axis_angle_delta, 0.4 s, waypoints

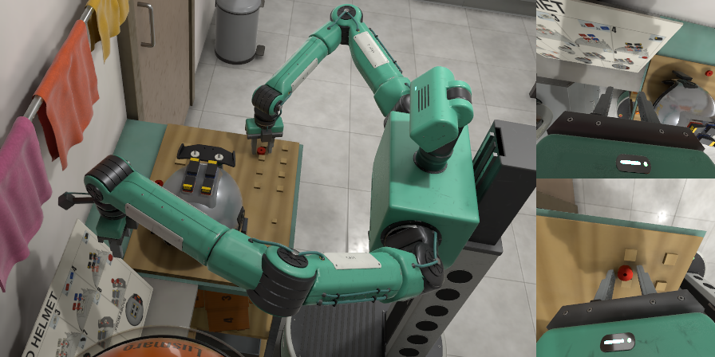R 471 -292 36, -1 0 -100, -94 -33 1, 41. L 704 316 312, 0 0 -100, 4 -100 0, 45. Base. Camera 388 966 1350, 3 -66 -75, -98 -15 10

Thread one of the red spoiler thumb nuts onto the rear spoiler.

right position: 0.0 0.0 0.0; rotation: 0.19 -0.54 -0.82 0.2; gripper: 1.9
left position: 0.0 0.0 0.0
base: 0.0 0.0 0.0
